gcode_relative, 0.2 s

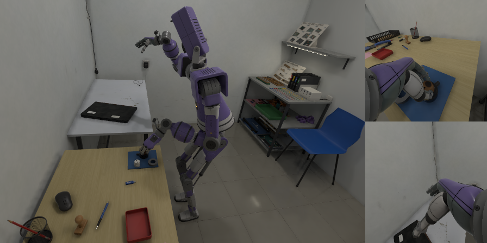R 391 -460 555, 74 8 -67, 31 -92 23, 96, tips 15 -12 123, 21 106 124, 4 106 125, -13 107 122. L 387 129 54, 32 -25 -91, -62 -79 0, 25, tips 15 -25 124, 24 -65 125, 6 -66 125, -10 -40 64. Base. Camera 432 1118 847, -23 -84 -50, -97 21 10

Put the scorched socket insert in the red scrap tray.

T2 G91 G1 X0.0 Y0.0 Z0.0 A0.0 B0.0 C0.0 S10.4
T2 M100 (thumb) -0.9 1.1 0.9
T2 M100 (middle) 0.0 -1.1 0.3
T2 M100 (ring) 0.0 -0.1 -1.8
